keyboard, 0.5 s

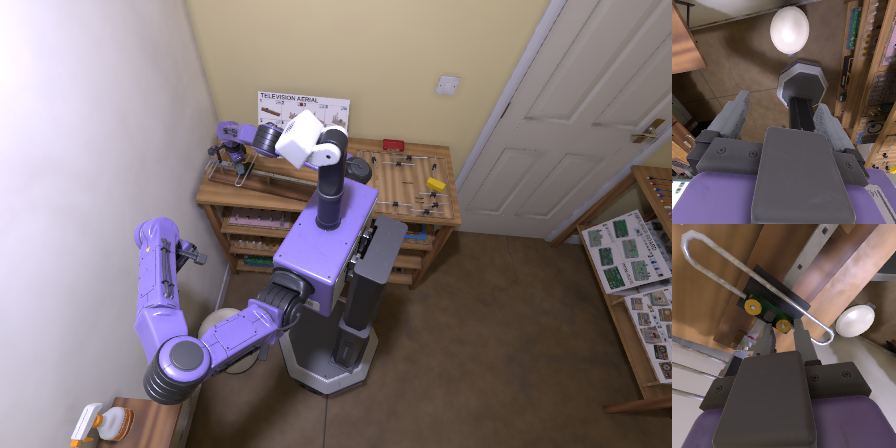R -363 1132 1033, 0 100 0, 56 0 -83, 29. L -380 911 421, 0 100 0, 41 0 91, 94. Base. Camera 1233, 5 83 55, 100 -6 0

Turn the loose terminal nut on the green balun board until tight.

R> d7 s4 q52
